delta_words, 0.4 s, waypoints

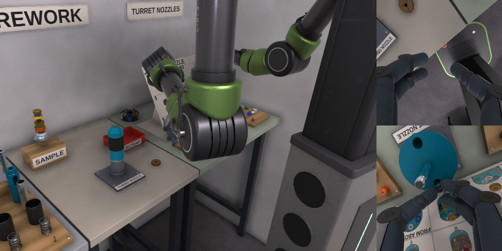R 152 488 1173, 0 100 0, -87 0 -49, 4, tips 0 -11 145, 12 11 146, -12 9 146. L 8 452 787, 0 100 0, 100 0 3, 30, tips 0 24 145, 12 -23 147, -12 -23 147. Base. Camera 602, 3 46 89, 100 -6 0

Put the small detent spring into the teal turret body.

R right 2 down 10 close 3t500501500i500499499m500500500 L right 0 open 1t500500501i500500500m500500500 B500500500
